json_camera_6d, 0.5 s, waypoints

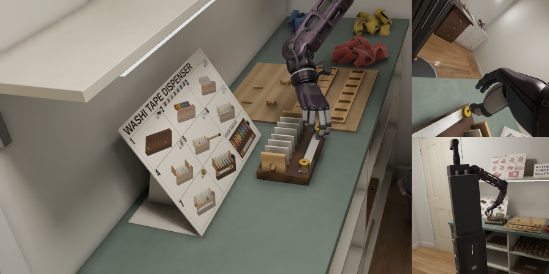R 263 -12 1217, 1 95 32, 25 31 -92, 32, tips 12 17 105, 20 61 105, 5 62 105, -8 34 56, -18 33 50. Base. Camera 785, -14 -84 -53
{"arm": {"position": [0.263, -0.012, 1.217], "rotation": [0.969, -0.092, 0.230, 0.248, 0.305, -0.919], "gripper": 0.032, "thumb": [0.012, 0.017, 0.105], "index": [0.020, 0.061, 0.105], "middle": [0.005, 0.062, 0.105], "ring": [-0.008, 0.034, 0.056], "little": [-0.018, 0.033, 0.050]}, "base": [0.000, 0.000, 0.000]}

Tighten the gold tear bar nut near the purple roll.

{"arm": {"position": [0.282, -0.120, 1.302], "rotation": [0.857, -0.329, 0.397, 0.507, 0.402, -0.762], "gripper": 0.032, "thumb": [0.012, 0.018, 0.104], "index": [0.020, 0.061, 0.105], "middle": [0.005, 0.062, 0.105], "ring": [-0.008, 0.034, 0.055], "little": [-0.017, 0.033, 0.050]}, "base": [0.000, 0.000, 0.000]}
